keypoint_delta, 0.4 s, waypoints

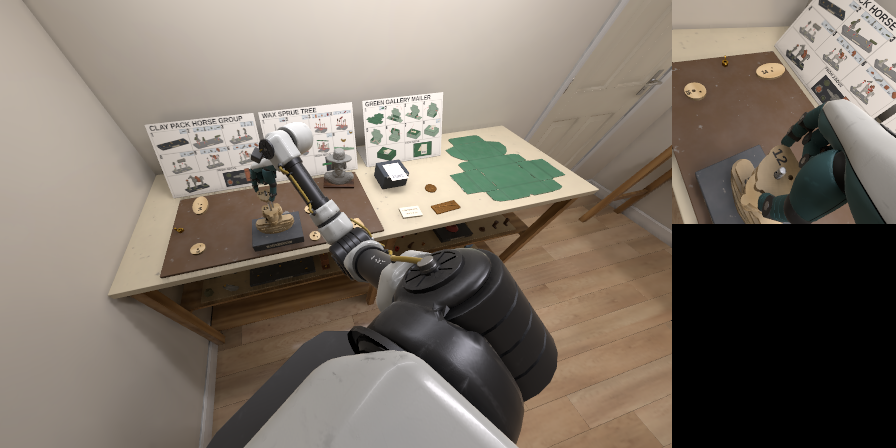R -225 475 523, -16 96 -22, -80 0 60, 35, tips 15 12 125, 15 81 126, 6 44 68, -10 42 60, -21 41 55. Base. Head -45 50. Camera 694, 0 77 64, 100 0 0

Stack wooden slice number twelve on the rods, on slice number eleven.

R503507504484499503509499485t500506500i500494500m500500500r500500500l500500500 B500500500 E500500
